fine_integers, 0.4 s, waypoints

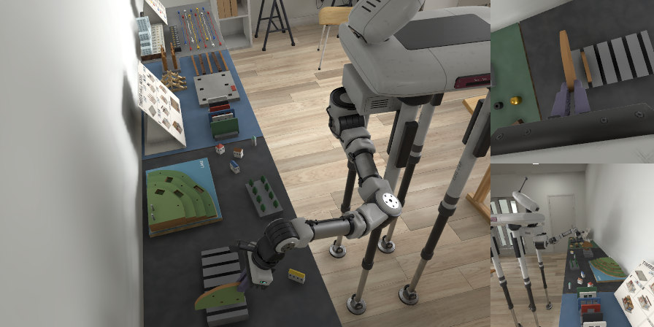R 672 501 158, 52 4 -85, 4 -100 -2, 9. Base. Camera 637 1021 1084, -2 -74 -68, -99 10 -8
67173,50058,15798,-29931,-496,-8441,867,0,0,0

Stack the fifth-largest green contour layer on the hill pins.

70542,45375,20385,-27874,2435,-10305,17,-15,3,-1
